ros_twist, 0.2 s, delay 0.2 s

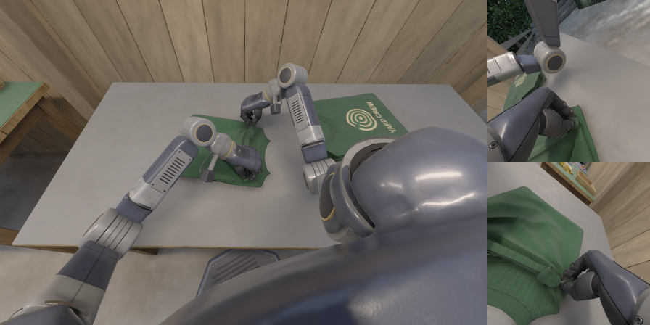R 527 -295 45, 1 0 -100, 67 74 1, 0, tips 15 40 124, 24 52 126, 6 52 125, -13 49 122, -28 51 109. L 328 -179 41, -3 -6 -100, 51 86 -7, 0, tips 15 -40 125, 21 -51 126, 4 -50 124, -13 -49 122, -28 -51 109. Base. Head -28 58. Camera 94 -34 573, 46 -25 -85, -47 -88 0

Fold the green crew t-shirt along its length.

right_twist: {linear: {x: 0.000, y: 0.000, z: 0.000}, angular: {x: 0.00, y: 0.00, z: 0.00}}
right_gripper: {position: 0.032}
right_thumb: {thumb_x: 0.000, thumb_y: -0.016, thumb_z: 0.000}
right_index: {index_x: -0.003, index_y: 0.018, index_z: 0.000}
right_middle: {middle_x: -0.001, middle_y: 0.011, middle_z: -0.001}
right_ring: {ring_x: 0.002, ring_y: 0.002, ring_z: -0.007}
right_little: {little_x: 0.000, little_y: 0.011, little_z: -0.002}
left_twist: {linear: {x: 0.000, y: 0.000, z: 0.000}, angular: {x: 0.00, y: 0.00, z: 0.00}}
left_gripper: {position: 0.033}
left_thumb: {thumb_x: 0.000, thumb_y: 0.020, thumb_z: 0.001}
left_index: {index_x: -0.001, index_y: -0.034, index_z: 0.000}
left_middle: {middle_x: 0.004, middle_y: -0.026, middle_z: 0.003}
left_ring: {ring_x: 0.003, ring_y: 0.003, ring_z: -0.007}
left_little: {little_x: 0.003, little_y: -0.001, little_z: -0.004}
cmd_vel: {linear: {x: 0.000, y: 0.000}, angular: {z: 0.00}}
head: {pan: 0.00, tilt: 0.00}
